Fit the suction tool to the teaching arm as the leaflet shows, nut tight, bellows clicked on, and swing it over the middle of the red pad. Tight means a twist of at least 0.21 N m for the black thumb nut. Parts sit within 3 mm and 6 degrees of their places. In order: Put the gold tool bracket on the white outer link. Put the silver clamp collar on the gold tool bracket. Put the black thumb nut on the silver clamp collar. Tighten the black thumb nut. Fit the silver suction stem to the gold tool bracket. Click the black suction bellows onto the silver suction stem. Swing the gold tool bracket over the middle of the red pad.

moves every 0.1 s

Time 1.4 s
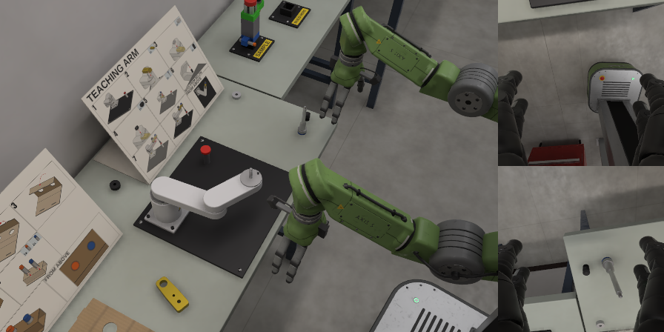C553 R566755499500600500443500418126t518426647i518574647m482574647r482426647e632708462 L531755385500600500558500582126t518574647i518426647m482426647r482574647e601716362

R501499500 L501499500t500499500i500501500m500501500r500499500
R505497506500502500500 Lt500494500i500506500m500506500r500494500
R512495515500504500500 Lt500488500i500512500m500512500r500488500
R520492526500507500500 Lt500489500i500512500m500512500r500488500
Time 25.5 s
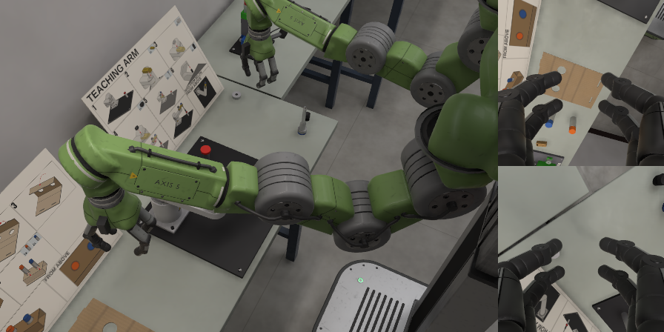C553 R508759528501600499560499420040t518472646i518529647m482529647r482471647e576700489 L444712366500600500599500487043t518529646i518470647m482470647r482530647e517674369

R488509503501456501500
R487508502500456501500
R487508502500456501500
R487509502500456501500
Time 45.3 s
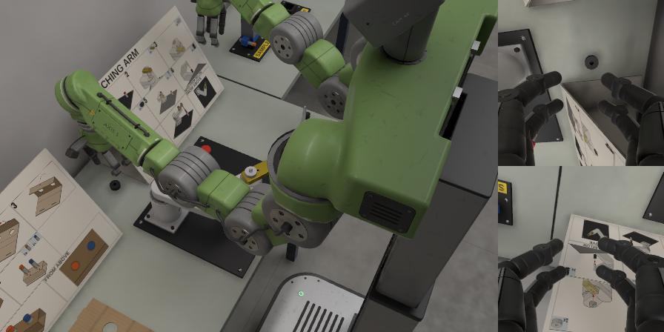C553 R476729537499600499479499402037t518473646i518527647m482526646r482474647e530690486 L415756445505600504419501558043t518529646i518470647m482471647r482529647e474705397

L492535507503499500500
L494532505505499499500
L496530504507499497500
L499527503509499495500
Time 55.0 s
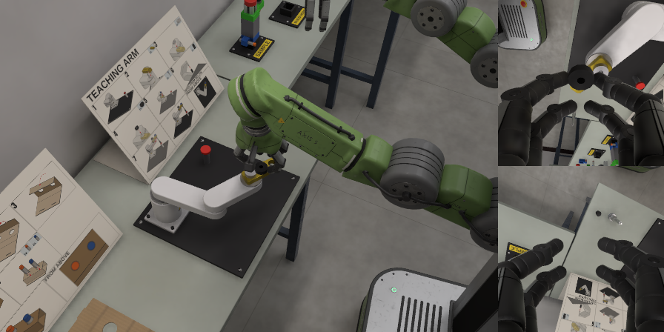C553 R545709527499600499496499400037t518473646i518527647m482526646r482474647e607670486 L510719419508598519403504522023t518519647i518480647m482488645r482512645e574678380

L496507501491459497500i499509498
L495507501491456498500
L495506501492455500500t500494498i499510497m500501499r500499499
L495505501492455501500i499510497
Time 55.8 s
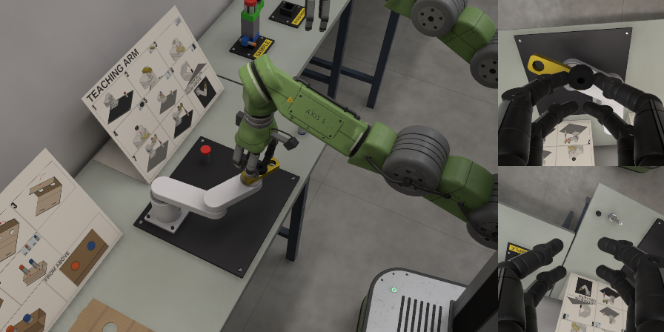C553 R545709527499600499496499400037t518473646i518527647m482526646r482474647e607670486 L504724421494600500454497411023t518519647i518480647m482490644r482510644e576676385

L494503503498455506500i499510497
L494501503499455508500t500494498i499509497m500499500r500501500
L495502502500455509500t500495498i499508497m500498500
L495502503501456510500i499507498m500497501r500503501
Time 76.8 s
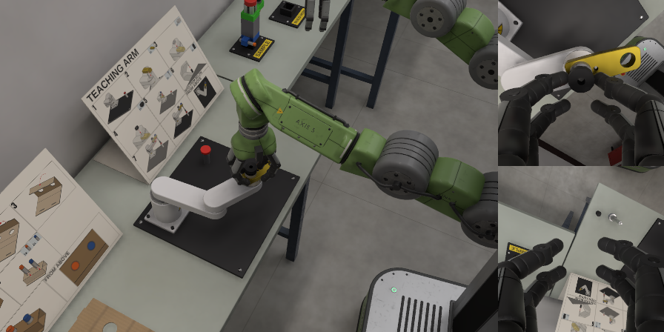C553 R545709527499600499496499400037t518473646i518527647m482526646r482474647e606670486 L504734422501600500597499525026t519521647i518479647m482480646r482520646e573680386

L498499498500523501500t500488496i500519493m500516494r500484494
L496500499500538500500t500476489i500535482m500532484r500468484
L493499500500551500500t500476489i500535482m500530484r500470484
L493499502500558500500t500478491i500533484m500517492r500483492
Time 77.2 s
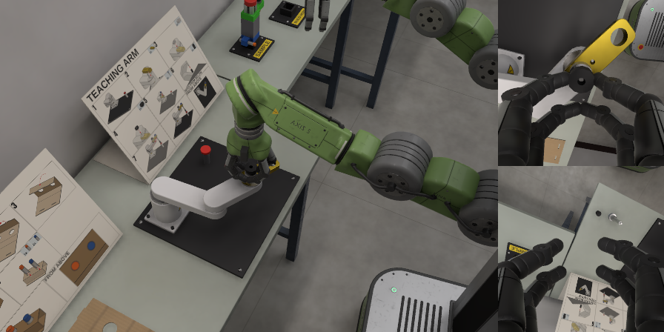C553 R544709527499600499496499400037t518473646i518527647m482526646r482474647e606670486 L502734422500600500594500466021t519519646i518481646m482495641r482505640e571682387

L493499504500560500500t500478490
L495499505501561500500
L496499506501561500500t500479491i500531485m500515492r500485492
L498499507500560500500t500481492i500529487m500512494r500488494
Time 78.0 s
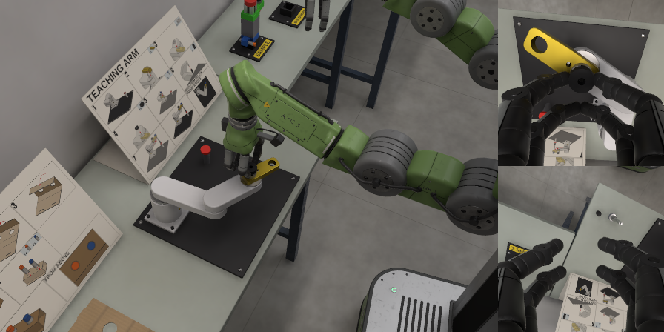C553 R545709527499600499496499400037t518473646i518527647m482526646r482474647e607670486 L500734428501600500449500414022t518519646i518481646m482494642r482506642e566686391

L507499506501560500500t500485495i500521492m500506497r500494497
L509499504500560501500t500486495i500520492m500505497r500495497
L510499502500560500500t500487495i500519493m500504498r500496498
L511499500500560500500t500489496i500517494m500502499r500498499
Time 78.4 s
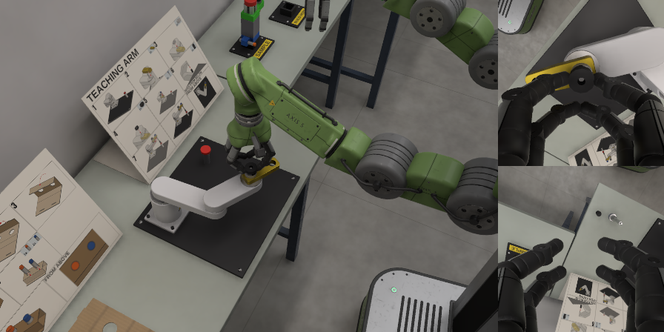C553 R545709527499600499496499400037t518473646i518527647m482526646r482474647e607670486 L503734430500600500401500483022t519519646i518481647m482494642r482506642e568689393

L511499499500560500500i500516494m500501499
L510500496500560500500m500501500r500499500
L509499494500561500500
L508499493500560499500
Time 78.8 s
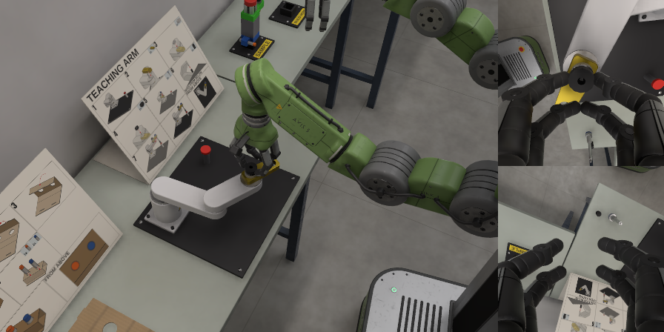C553 R545709527499600499496499400037t518473646i518527647m482526646r482474647e607670486 L506734429500600500424500565022t519519646i518481647m482493643r482507642e570694392

L507500492500556499500
L504499494500536500500
Lt500490497i500515495
L501499498500502500500m500501500r500499500
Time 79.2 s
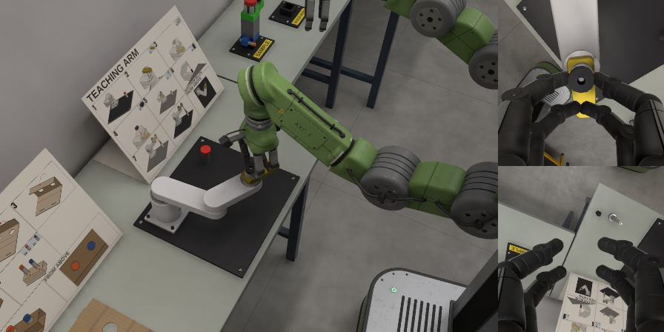C553 R545709527499600499496499400037t518473646i518527647m482526646r482474647e606670486 L507734428500600500458500591023t519519647i518481647m482493643r482507643e571697391

hold
Lt499491497i501514496m500500499r500499500
Lt500493498i500510497m500499500r500501500
L501500499500499500500t500498499i500504499m500499500r500500499
L501500499500496500500t500501500i500500499r500501500
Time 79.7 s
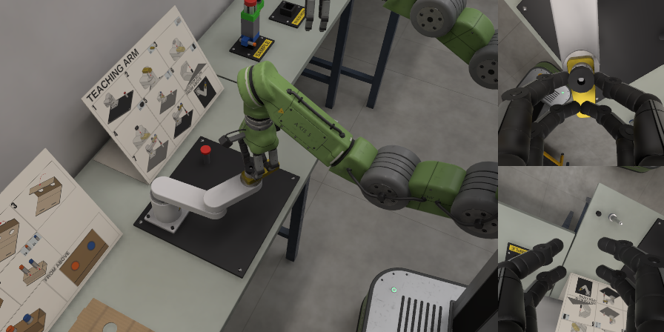C553 R545709527499600499496499400037t518473646i518527647m482526646r482474647e606670486 L507734428500600500458500591024t519520647i518480647m482492643r482508643e571697391

L501499500500489500500t500501500i500499500m500499500r500501500
L500499501500479500500t500502500i500498500m500498501r500502501
L498500503500463500500t500502500i500498500m500497501r500503501
L495499504500450500500t500504500i500496500m500492501r500508501
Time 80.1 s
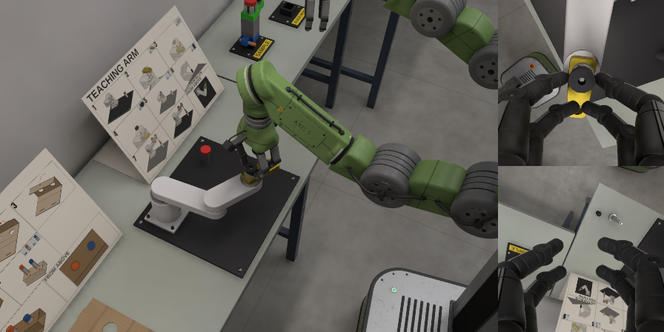C553 R545709527499600499496499400037t518473646i518527647m482526646r482474647e606670486 L507735429500600499432501573029t519523647i518478647m482491643r482509643e571695392

L494499503501444500500i500497500m500489502r500511502
L493498502501443501500t500501500i500499500m500489503r500511503
L493499500500442500500m500492502r500508502e494490502
L493499498500442500500m500495501e492490502
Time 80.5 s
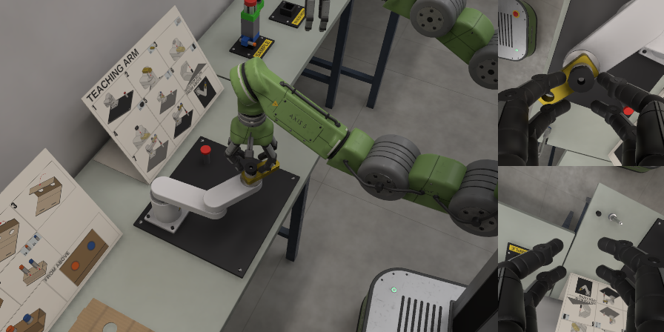C553 R545709527499600499496499400037t518473646i518527647m482526646r482474647e606670486 L503734430500600500400500499033t519525647i518476647m482479646r482521646e569690392

L493499496500443500500t500499500r500503501e492491500
L493499495500443500500
L494499493500443501500
L496499492500443501500
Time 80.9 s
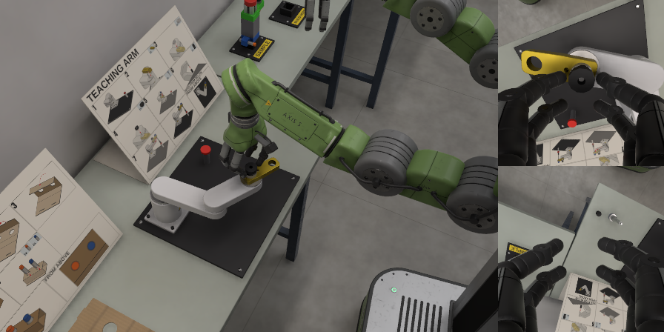C553 R545709527499600499496499400037t518473646i518527647m482526646r482474647e607670486 L500734429500600500433500426032t519524647i518476647m482477646r482524647e567686392

L498499491500443500500
L499499490500442500500
L501499490500442500500
L502499490500443500500
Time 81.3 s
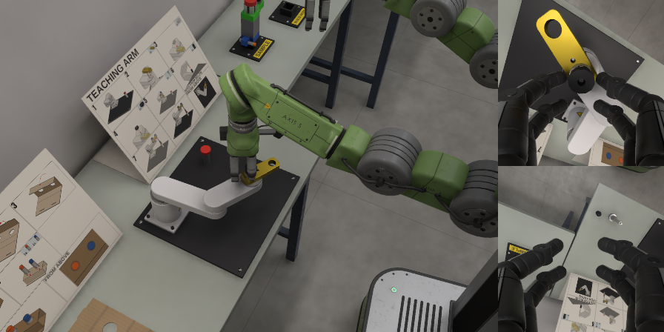C553 R545709527499600499496499400037t518473646i518527647m482526646r482474647e607670486 L499735425500600500511500401032t519524647i518476647m482476646r482524647e567682390

L504499491500443500500
L506500491500443500500e503497495
L507499492500443500500
L508499494500442500500
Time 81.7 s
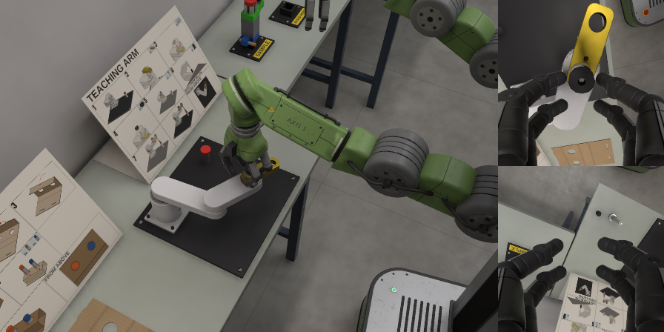C553 R545709527499600499496499400037t518473646i518527647m482526646r482474647e607670486 L501734422500600500581500441032t519524647i518476647m482476646r482524647e570680388

L510499496500443500500e505499497
Re498502501 L510499497500443500500e506500498
L510499499500442500500e505502499
Re498502501 L509499501500446500500e504499500
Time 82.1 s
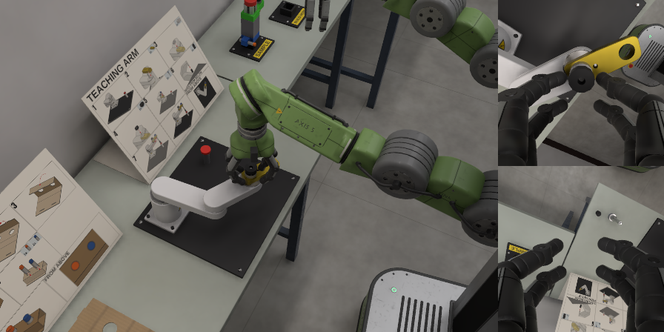C553 R545708527499600499496499400037t518473646i518527647m482526646r482474647e606670486 L504734422500600500598500520032t519524647i518476647m482476646r482524647e573680386

L507501500500466500500
L503499500500487500500
hold
hold
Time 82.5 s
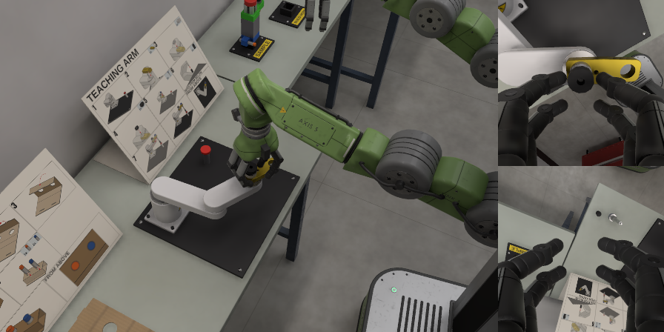C553 R545709527499600499496499400037t518473646i518527647m482526646r482474647e606671487 L506734422500600500587500549032t519524647i518476647m482476646r482524647e574680386

L501499498500501500500t500496500i500504500m500502501r500497500
L501499498500502500500t500494500i500506500m500504501r500495500
L500499498500505500500t500494500i500506500m500505500r500494500
L500499498500508500500t500498499i500503499m500502499r500498499
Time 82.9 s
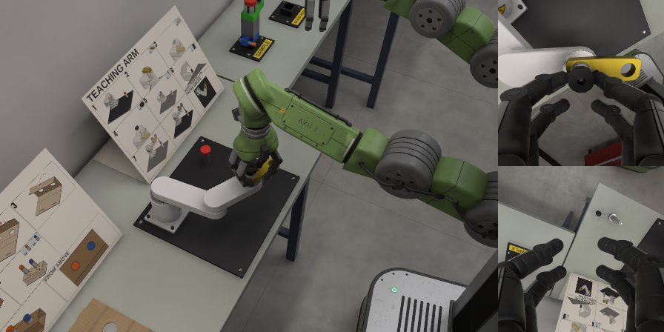C553 R545709527499600499496499400037t518473646i518527647m482526646r482474647e606671487 L505734422500600500589500546025t519520647i518479647m482479647r482520647e574680386

L499500498500514500500t500488495i500518493m500516494r500484494
L498500498500522500500t500478490i500531485m500528486r500472486
Re498496500 L495499498501536500500t500478490i500532484m500528486r500473486
L493499499501549500500t500478491i500531485m500516492r500484492
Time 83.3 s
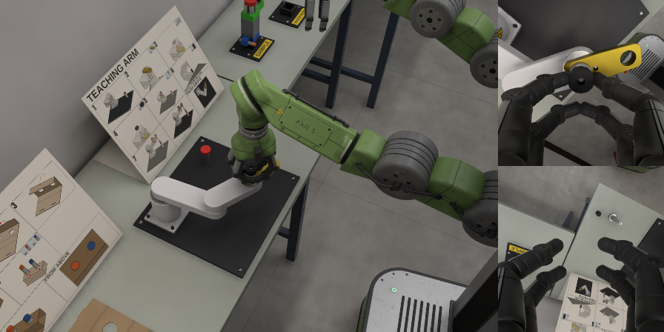C553 R545709527499600499496499400037t518473646i518527647m482526646r482474647e606670486 L504735421501600500599499514021t519518646i518481646m482494641r482505641e573681386

L493498500500555500500t500481492i500527488m500512495r500489495
L493498502500557500500t500483494i500524490m500509497r500491497
Re498499501 L494499504501557500500t499485494i500522491m500507497r500493497e490507505
L495499505501557500500t499486495i500520492m500505498r500495498
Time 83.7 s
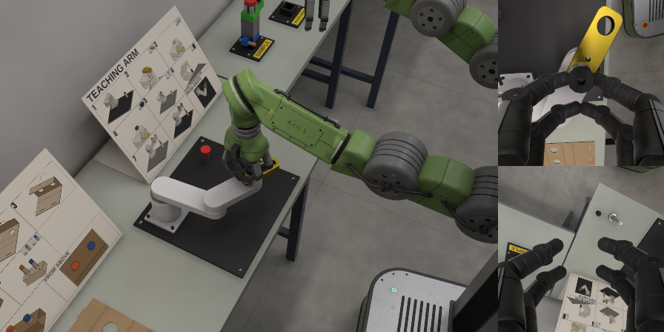C553 R544709527499600499496499400037t518473646i518527647m482526646r482474647e607670486 L501735422501600500579499438021t519519647i518481646m482494642r482506642e569683388

L496499506500557501500t500488496i500516494m500502499r500498499
L498499507500556501500t500490496i500514495m500500501r500500501
L500499507501556500500t500491497i500513496m500499501r500501501
L501499508501557500500i500511497m500498501r500502501
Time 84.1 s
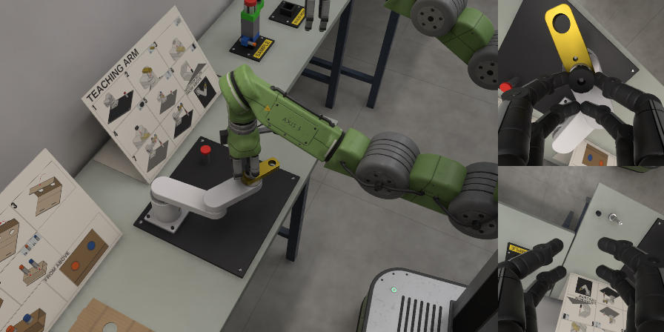C553 R545709527499600499496499400037t518473646i518527647m482526646r482474647e607670486 L499735425501600500508500400022t519519647i518481647m482492643r482507643e567686390

L503499508500557500500t500492498i500510497m500498501r500503501
L505499507500557500500t500493498i500509497m500497501r500504501
L507499506500557500500t500494498i500508497m500496501
L508499505501557500500i500507498m500496501r500503501
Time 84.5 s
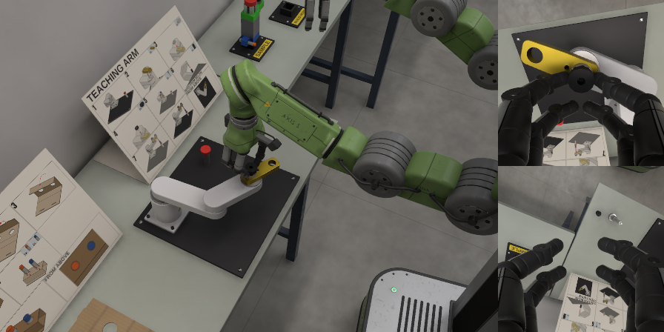C553 R545709527499600499496499400037t518473646i518527647m482526646r482474647e607670486 L500735429500600500432500427023t519519647i518481647m482490644r482510644e566688392

L509499503501556500500
L510499501500557500500t500492498i500509497m500501500r500499500
L510500500500557500500t500491497i500512496m500503499r500497499
L510499498500557500500m500504499
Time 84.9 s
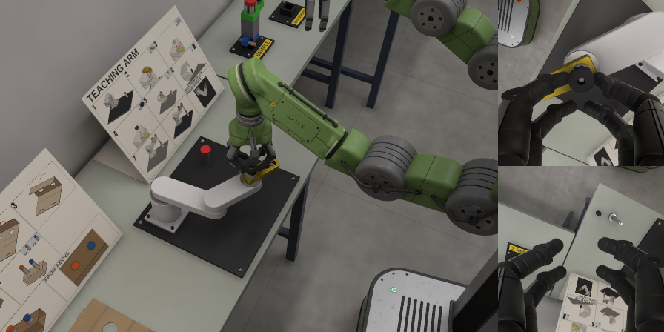C553 R545709527499600499496499400037t518473646i518527647m482526646r482474647e607670486 L503735430500600500400500500023t519519647i518481647m482489644r482511644e568692393

L510499496500556500500m500502499
L509500495500556500500t499493497i500510497m500499500r500501500
L508499493500557500500t499494498i500508498m500498501r500503501
L507499492500553500500m500497501
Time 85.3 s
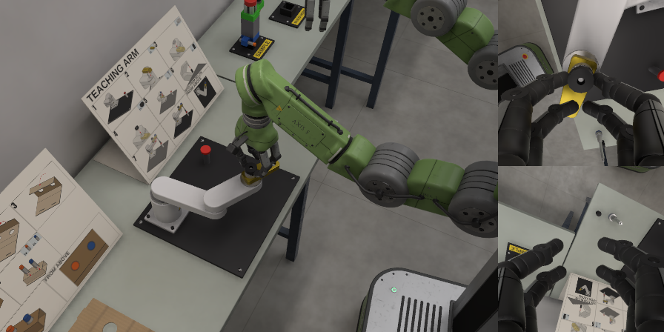C553 R545709527499600499496499400037t518473646i518527647m482526646r482474647e607670486 L507735429500600500432500574023t518519647i518480647m482490644r482510644e570696392

L504499494500533500500t500493498i500510497m500499500r500501500
L502499497500513499500m500501500r500499500
hold
L502499499500500500500i500511496m500501499
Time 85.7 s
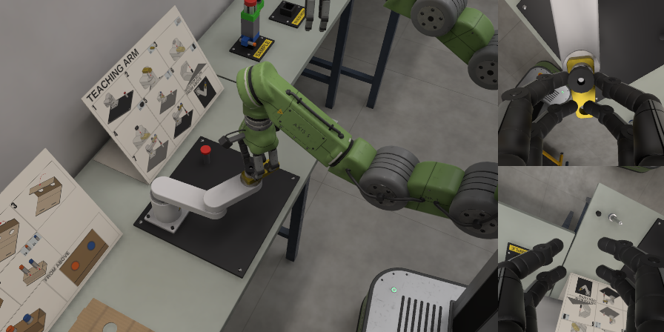C553 R545709527499600499496499400037t518473646i518527647m482526646r482474647e607670486 L507735428501600500457500590023t519519647i518480647m482489644r482511644e571697391

Li500510497
Li500509497m500499500r500501500
Lt500495498i500507498
L501499499500499500500t500498499i500502499m500500501r500501500
L501499499500497500500t500501500i500499500
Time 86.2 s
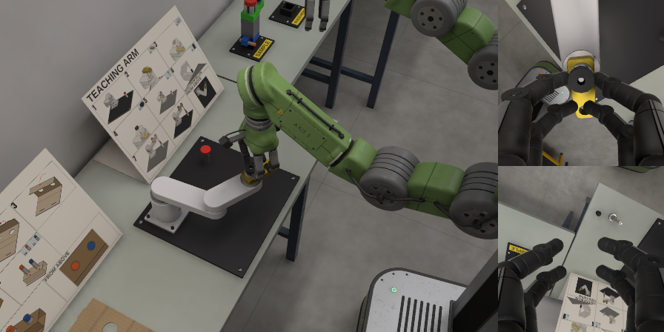C553 R545709527499600499496499400037t518473646i518527647m482526646r482474647e607670486 L507735428500600500457500590023t519519647i518480647m482489644r482511644e571697391

L501499500500489500500t500501500i500499500m500499500r500501500
L500499501500478500500t500502500i500499500m500498500r500502500
L497499503500462500500t500502500i500498500m500497500r500503500
L495499504500449500500t500505500i500495500m500492501r500507501
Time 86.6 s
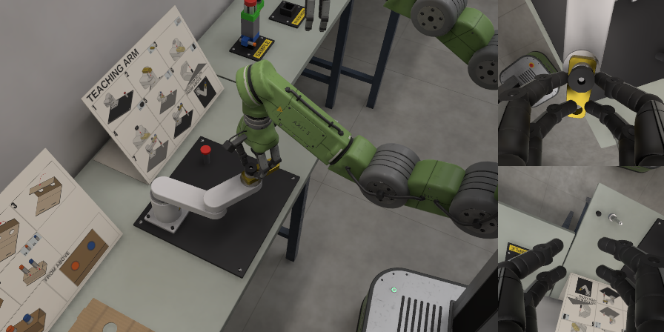C553 R545709527499600499496499400037t518473646i518527647m482526646r482474647e607670486 L507735429501600500431501572028t519522647i518478647m482488644r482513644e570695392

L494499503500442501500m500491501r500509501
L493499501500440501500t500501500i500499500m500492502r500508502
L492499500501440500500m500494501r500506501
L492499498500440500500
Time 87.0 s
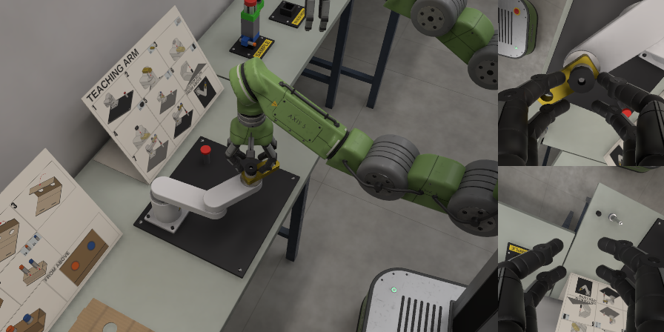C553 R545709527499600499496499400037t518473646i518527647m482526646r482474647e607670486 L503735430501600500400501495034t519525647i518475647m482478646r482522646e568690393

L493499495500441500500r500502501
L493498494500441501500
L495499493500441501500e497492498
L496499491500440500500e496494497
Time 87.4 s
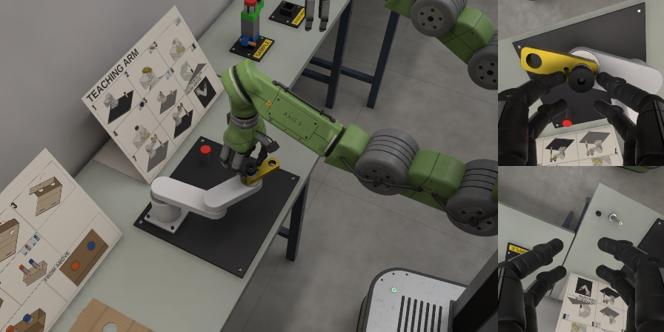C553 R545709527499600499496499400037t518473646i518527647m482526646r482474647e607670486 L500735429500600500439500421033t519524647i518476647m482477646r482524647e567685392

L498499490500440500500
L499499489500440500500
L502500490500440500500
L504499490500441500500
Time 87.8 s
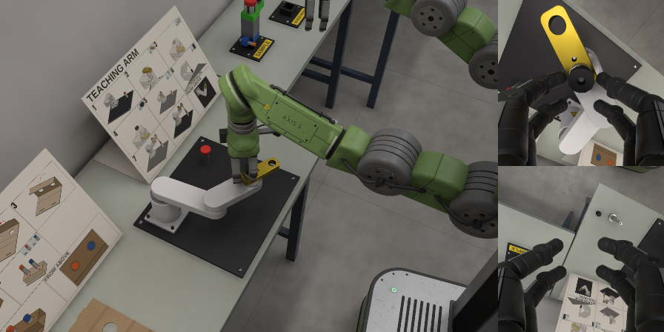C553 R545709527499600499496499400037t518473646i518527647m482526646r482474647e607669486 L499735425500600500521500402033t519524647i518476647m482477646r482524647e567682390

L506499491500441500500
L507499491500440500500
L508499493500440500500e506496496
L509499495500440500500e505501497
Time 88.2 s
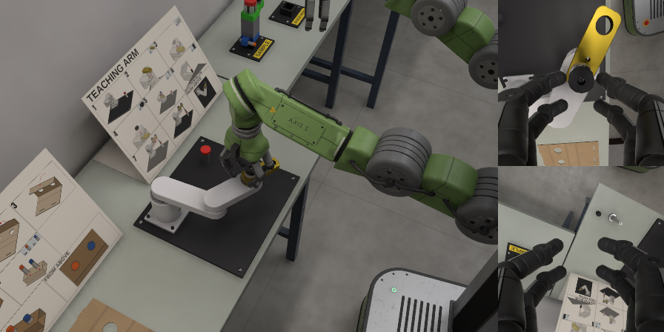C553 R545709527499600499496499400037t518473646i518527647m482526646r482474647e607669486 L501735422500600500588500453033t519524647i518476647m482477646r482524647e570680387

L510499497500440500500e506501498
L511500499500441500500
L510500501500440500500e505500500
L509500501500444500500e503505501
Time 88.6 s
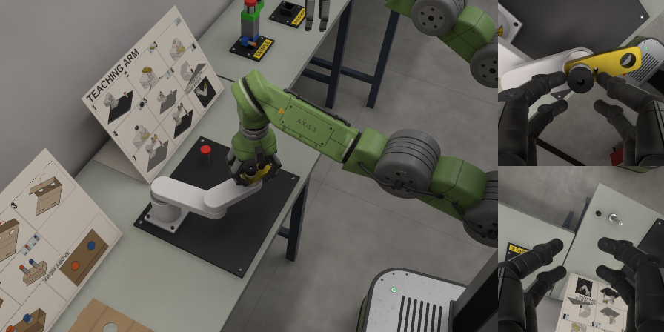C553 R545709527499600499496499400037t518473646i518527647m482526646r482474647e607669486 L505735422500600500593500537033t519524647i518476647m482476646r482524647e574680386

L506499501500465500500e500504502
L503499500500486500500e498501502
hold
hold
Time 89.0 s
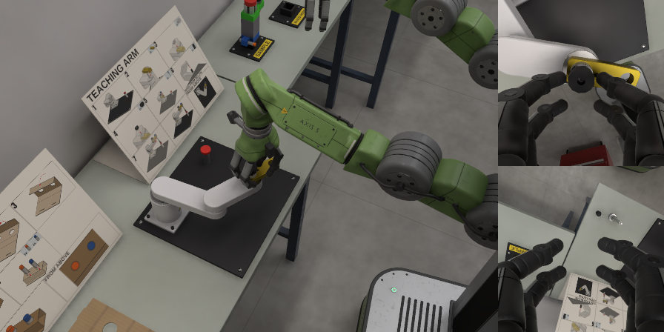C553 R545709527499600499496499400037t518473646i518527647m482526646r482474647e607669486 L506735422500600500577500564033t519524647i518476647m482476646r482524647e575681386

L501499499500502500500t500496500i500504500m500502501r500496500
L501499499500503500500t500494500i500506500m500504501r500494500
L501499498500505500500t500494499i500506499m500504500
L500499498500507500500t500498499i500502499m500502499r500498499
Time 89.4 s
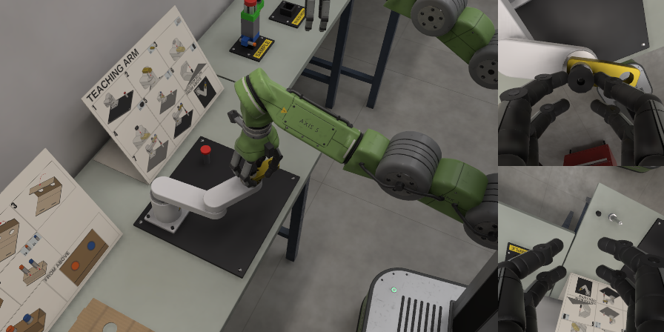C553 R545709527499600499496499400037t518473646i518527647m482526646r482474647e607669486 L506735422500600500579500561026t519520647i518479647m482479647r482519647e574681386

L499499497500514500500t500488495i500518493m500516494r500485494
L498499497500522500500t500479491i500531486m500528487r500472486
L496499497501537500500t500475488i500535482m500531484r500470483
L494499497501550500500t499477490i500532484m500517491r500483491
